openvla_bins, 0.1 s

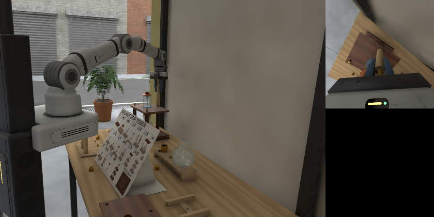R -28 -121 1754, -3 98 22, 92 11 -37, 23. Base. Camera 1293, 3 -97 -22

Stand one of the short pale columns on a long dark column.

128 130 128 128 128 128 34 128 128 128
